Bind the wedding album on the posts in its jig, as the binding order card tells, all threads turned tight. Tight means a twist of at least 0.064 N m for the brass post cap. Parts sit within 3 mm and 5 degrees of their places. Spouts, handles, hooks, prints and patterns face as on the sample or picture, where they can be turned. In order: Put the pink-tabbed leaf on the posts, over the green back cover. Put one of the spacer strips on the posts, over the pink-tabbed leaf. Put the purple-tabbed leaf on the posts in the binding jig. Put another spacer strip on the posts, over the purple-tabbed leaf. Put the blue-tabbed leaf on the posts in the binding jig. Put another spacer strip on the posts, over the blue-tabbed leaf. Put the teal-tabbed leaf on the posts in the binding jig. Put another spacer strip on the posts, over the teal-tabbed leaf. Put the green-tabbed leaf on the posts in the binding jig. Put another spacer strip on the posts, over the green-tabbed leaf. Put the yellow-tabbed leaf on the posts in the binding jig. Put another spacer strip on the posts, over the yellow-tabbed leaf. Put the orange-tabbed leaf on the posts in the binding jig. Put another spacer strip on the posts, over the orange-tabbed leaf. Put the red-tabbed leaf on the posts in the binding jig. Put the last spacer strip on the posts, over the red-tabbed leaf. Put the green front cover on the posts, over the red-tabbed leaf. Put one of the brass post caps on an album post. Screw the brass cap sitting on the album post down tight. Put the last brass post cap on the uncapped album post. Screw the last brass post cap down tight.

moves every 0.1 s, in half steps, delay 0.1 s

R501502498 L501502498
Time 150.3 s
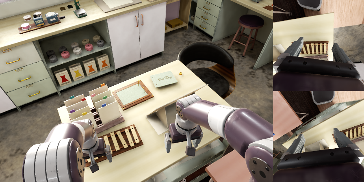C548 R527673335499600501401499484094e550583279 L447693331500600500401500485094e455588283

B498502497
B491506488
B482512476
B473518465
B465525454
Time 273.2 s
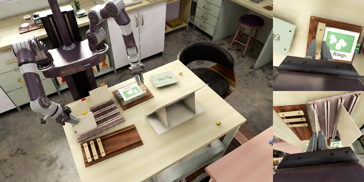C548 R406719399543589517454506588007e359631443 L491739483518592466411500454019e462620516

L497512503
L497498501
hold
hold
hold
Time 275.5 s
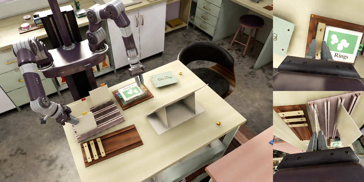C548 R406719399543589517454506588007e359631443 L491742484519592465411500454019e462624517

Le498502499
hold
hold
R497478503 L497500501500500500511
R498454505 L497496501
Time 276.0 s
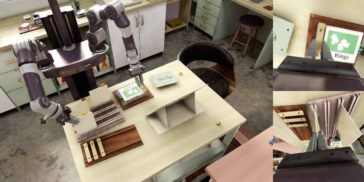C548 R406719399543589517454506588007e359632444 L491742484519592465411500454019e461624517

R504432515505504498500 L499478502
R515426526511508494500 L501456503
R526432540519514491500 L506436511498500499500
R536446551527518488500 L514434528497500501500
R543456556530520487500 L522462554
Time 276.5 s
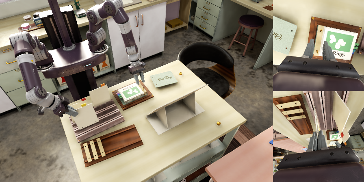C548 R410702405548585522461499592007e357623450 L492733485519592464411500454030e459614521

R544460554531522485500 L529492572502502501500
R544460554531522485500 L527508567
R544462554531522485500 L516512547503500499500
R542464554531522485500 L506510525
R538466552531522485500
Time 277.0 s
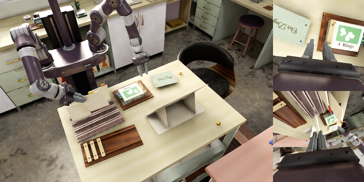C548 R422692419563571532478477595007e358619456 L498732499518592465411499454030e464614528

R538470552530522487500
R537474554530522487500
R536482558530522487500
R531490558530522487500
R528496561530522487500
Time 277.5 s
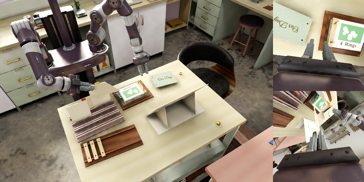C548 R431686431576555534491457590007e359615461 L498732499518592465411500454030e464615528

R524502563529522489500
R522510564531522490500
R520516564531524490500
R517520565530524492500
R515524566530522492500
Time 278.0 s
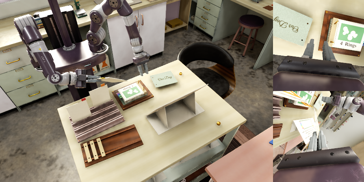C548 R439687447588538530502434575007e361614466 L498732499518592465411500454030e464615528

R512530567530522492500
R511532564528522491500
R513534560530522492500
R514538557530522492500
R515542550530522492500
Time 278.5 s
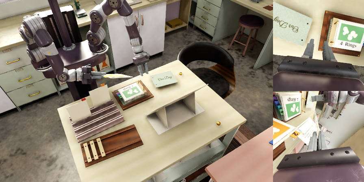C548 R444696465596522518511415551007e372620471 L498732499518592465411500454030e464615528

R515548544533520490500
R516556529533518490500
R519564517534514489500
R522570505534512489500
R522576499533512490500
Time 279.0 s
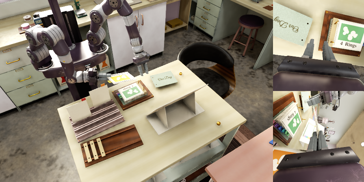C548 R448709473599512507509404526007e386635471 L498732499518592465411500454030e464615528

R524576500530510492500
R525568502526508492500
R524554506515504496500
R520538509505502498500
R512518508
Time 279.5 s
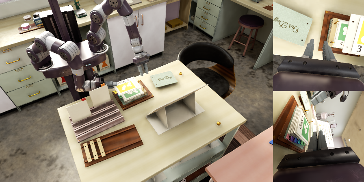C548 R456728473600503502503400502007e398658472 L498732499518592465411500454030e464614528

R503504503
hold
hold
hold
hold
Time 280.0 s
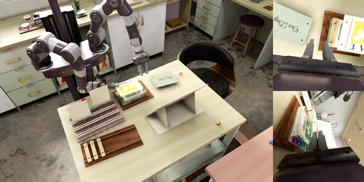C548 R457730474600503501503400501007e399661473 L498732499518592465411500454030e464614528

R496498500 L496498500
hold
R496498498
hold
R497498501
hold
R510502507501500498500
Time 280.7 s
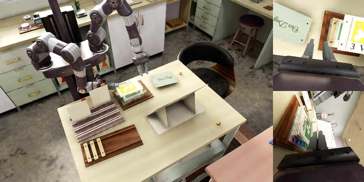C548 R457730474600503501503400501007e399661472 L498732499518592465411500454030e464614528

R530506516501500494500
R536510518499500493500
R518510513500500496500 L497498501
R503510503
R496514500
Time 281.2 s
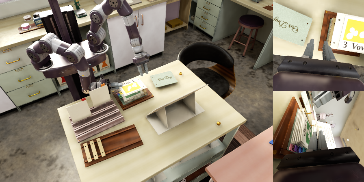C548 R463732477600499501499400501007e402665476 L498732499518592465411500454030e464614528

R496516500
R497516501
R498512499
R497508501499500502500
R497504503498500504500
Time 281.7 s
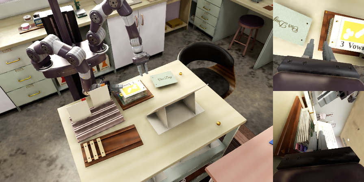C548 R463737476600499501499400501007e402669476 L498732499518592465411500454030e464614528

R498502504496500505500
R499502502495500506500
R499500502496500509500
R497498501497500507500
R497498501
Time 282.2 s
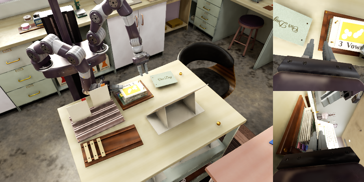C548 R463738477600504501504400504007e402667476 L498732499518592465411500454030e464614528

hold
hold
hold
R497498501500500500510 L488498482
R494498499500500500506 L478496462
R478498499 L469494438499500497500
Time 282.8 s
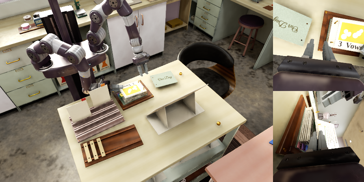C548 R463738477600506501506400505015e402666476 L497732498518592465411500454030e463614527

R459498499 L461492421500500496500
R445498502 L453488409498500495500
R440496502 L451486404498502495500
R441492500496496500500 L452486402498502495500
R444490497490492502500 L451488399498500495500
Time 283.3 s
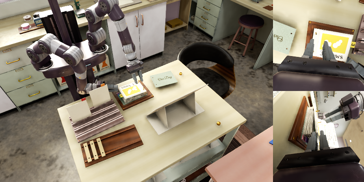C548 R453738476600506501506400505013e400666473 L487730478521591465411503454030e453615517

R453484492485488504500 L450488401496500494500
R460478491480484504500 L450488401496502494500
R465474491478480505500 L451490404498502495500
R465474491475478506500 L450492401497502497500
R465474489475476506500 L449496403496502498500
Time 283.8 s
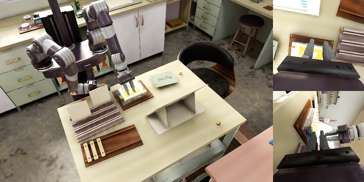C548 R441734475599511511509402520013e391660462 L475728452526590464411508455030e440621508

R465472489473476506500 L448498405496502498500
R464470488473474507500 L447500402496502498500
R463470486470474508500 L448502405496504498500
R463470484470474508500 L448508407496504500500
R464470482470474508500e471464491 L446510406495504502500e479548449
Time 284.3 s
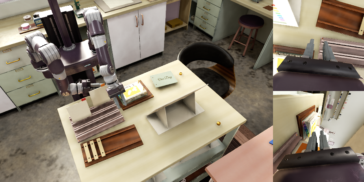C548 R432727471594522527509411544013e377646455 L462728427526589462410508457030e434628495

R465472480469474510500e459438495 L446512406497504503500
R463472479469474510500e458436505 L446514406497504503500
R464472477467476510500e458442512 L445516408494504504500
R465474476468476508500e462450516 L447518413494504504500
R466474474467476510500 L448518415496506505500
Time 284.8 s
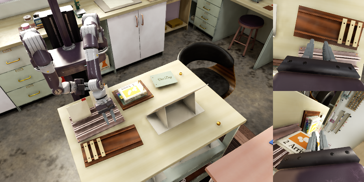C548 R423720466584538538503426567013e366630454 L447732402523588459409505459030e428640481

R466474474469476510500 L453520420496504505500
R467474472469476510500 L457520424494504504500
R466474469467476510500 L462522433
R466474467467478510500 L472524450
R466474467467478510500 L484524471497502501500
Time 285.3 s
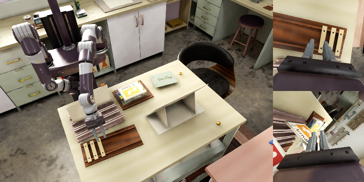C548 R413713459572556541492447585013e358618460 L434738382519588457407501462030e423656469

R468474468467476510500 L496516489
R467474466465476509500
R469474466467478510500 L504498502
R469476466467480510500
R470478465470480508500
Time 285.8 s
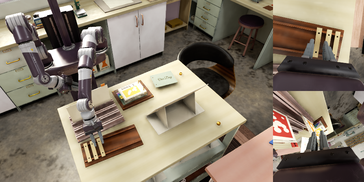C548 R404707450559572536477472593013e352610467 L432741377518588456407500463030e422663467

R472478465470480508500
R473480468470480508500
R474482471473482507500
R475486473475482506500
R476492474475484506500
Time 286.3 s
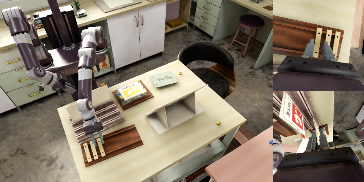C548 R396702441547585524461496592013e348605474 L432741377518588456407500463030e422663467

R482504481482488505500
R490512489489494504500
R495512496495498502500
hold
hold
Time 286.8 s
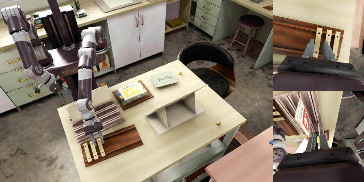C548 R393703437543589517454505589013e347605474 L432742377518588456407500463030e422663467

hold
hold
hold
R503498503 L503498503
hold
hold
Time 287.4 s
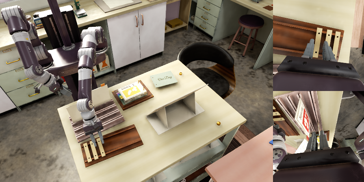C548 R393703437543589517454505589013e348605474 L433741377518588456407500463030e422663467

hold
L498510504
R501500503 L498522504
L498530504498498499500
L501528503
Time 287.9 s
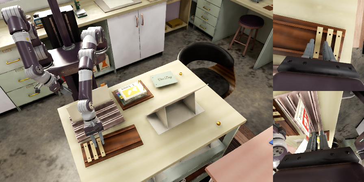C548 R393703437543589517454505589013e348605474 L432745378518588456407501463030e422664466

L501524503
L501520503
L501512503
hold
hold
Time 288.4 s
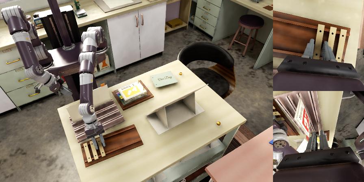C548 R393703437543589517454505589013e348605474 L433750378519587455407500462030e422669466

hold
L498498504500500500470
hold
hold
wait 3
R500498504500500500515 L501478503
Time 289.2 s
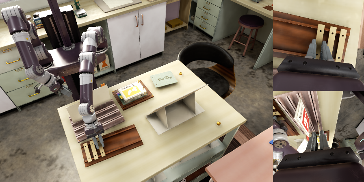C548 R393703437543589517454505589013e348605474 L432750378519587455407501462019e422669466

L504456506
L515442524
R503498503 L530444551
R516496509 L544454572
R533494515 L556464586503498499500
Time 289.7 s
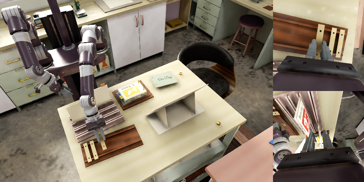C548 R394703437543589517454505589028e348605474 L438738386519587455407500462019e425652472

R551490523 L560474592
R564488529 L560482592503498499500
R575488538 L559486594503496499500
R582488543 L559486594e528458554
R575490542498500499500 L558488596503498499500e528462554
